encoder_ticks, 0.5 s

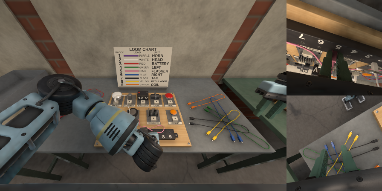R joints 148 75 -119 98 109 -106 40, 394 -466 233, -28 8 -96, 30 96 0, 30. L joints 112 3 -116 121 44 -94 133, 397 1 62, 63 7 -77, -12 99 -1, 11. Torso joints 430. Base. Head 0 45. Camera 181 0 543, 71 0 -70, 0 -100 0
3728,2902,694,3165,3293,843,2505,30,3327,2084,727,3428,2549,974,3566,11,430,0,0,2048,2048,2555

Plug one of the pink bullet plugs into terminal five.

3729,2902,694,3165,3293,842,2505,30,3327,2089,732,3427,2557,977,3558,0,430,0,0,2048,2048,2555
